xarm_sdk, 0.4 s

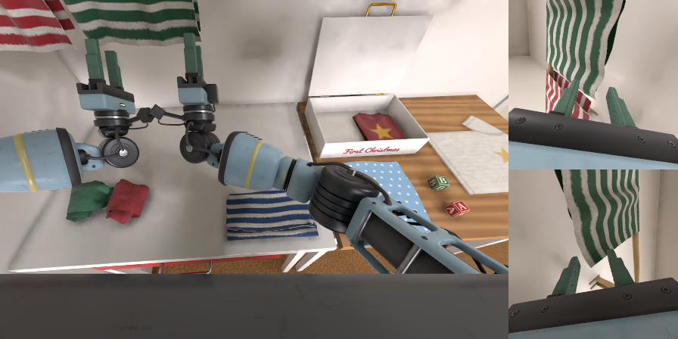R 631 128 471, 71 4 70, -70 -5 71, 44. L 621 316 465, 70 4 71, 71 5 -70, 44. Base. Head 0 55. Camera 186 0 659, 57 0 -82, 0 -100 0
right.set_servo_cartesian([631.0, 127.8, 470.9, 45.2, -0.6, 93.5])
right.set_gripper_position(339)
left.set_servo_cartesian([620.5, 316.0, 465.1, -44.7, 0.7, -86.3])
left.set_gripper_position(343)
base.move(0.0, 0.0, 0.0)
head.move(0.0, 54.9)

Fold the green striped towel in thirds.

right.set_servo_cartesian([634.5, 128.0, 471.1, 45.4, -0.7, 93.4])
left.set_servo_cartesian([621.0, 318.1, 466.1, -44.8, 0.7, -86.3])
base.move(0.0, 0.2, 0.0)
head.move(0.0, 54.8)
